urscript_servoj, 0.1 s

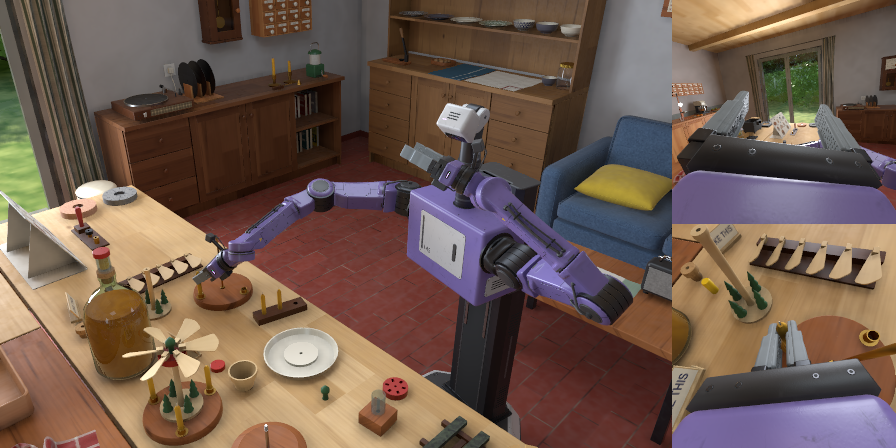R joints 95 38 67 58 30 72 67, 744 -451 839, 53 -57 -62, -73 -68 0, 13. L joints 152 78 86 133 93 14 22, 330 96 1369, 47 -81 34, -78 -57 -27, 94. Torso joints 624. Base. Camera 1132 1113 1852, -44 -77 -47, -86 50 -1
servoj([1.6584, 0.6636, 1.1626, 1.0203, 0.5315, 1.2557, 1.1632]) # right
rq_move(221) # right
servoj([2.6460, 1.3570, 1.5070, 2.3201, 1.6257, 0.2456, 0.3864]) # left
rq_move(0) # left
set_torso([0.624])
set_base([0.000, 0.000, 0.0000])

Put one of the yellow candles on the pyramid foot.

servoj([1.6512, 0.6600, 1.1628, 1.0138, 0.5310, 1.2494, 1.1684]) # right
rq_move(232) # right
set_base([0.000, 0.000, -0.0004])
